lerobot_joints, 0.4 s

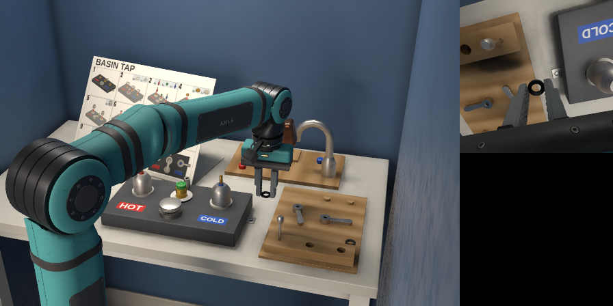R joints 20 -4 105 0 79 -22, 580 -185 112, 0 0 -100, -4 100 0, 23. Camera -547 -460 837, 84 27 -47, 31 -95 0
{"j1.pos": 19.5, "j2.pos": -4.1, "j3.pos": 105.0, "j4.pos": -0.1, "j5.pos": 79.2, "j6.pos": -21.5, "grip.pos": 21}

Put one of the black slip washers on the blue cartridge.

{"j1.pos": 9.8, "j2.pos": -5.0, "j3.pos": 100.9, "j4.pos": 0.2, "j5.pos": 84.3, "j6.pos": -11.8, "grip.pos": 14}
